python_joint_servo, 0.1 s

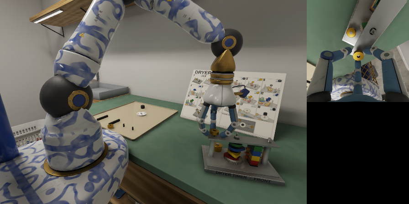R joints 1 28 -57 113 28 55 88, 336 -297 109, 0 0 -100, -94 -34 0, 35, tips 0 -26 147, 22 13 146, -22 13 146. Torso joints 522. Base. Camera -96 -367 320, 79 55 -29, 57 -82 0
arm.servo_j([0.024, 0.480, -0.989, 1.970, 0.494, 0.957, 1.539])
arm.gripper.move(0.035)
arm.move_thumb(0.000, -0.026, 0.147)
arm.move_index(0.022, 0.013, 0.146)
arm.move_middle(-0.022, 0.013, 0.146)
torso.move(0.522)
base.move(0.000, 0.000, 0.000)

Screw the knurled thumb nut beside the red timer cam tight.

arm.servo_j([0.105, 0.419, -0.867, 1.979, 0.404, 0.917, 1.110])
arm.gripper.move(0.036)
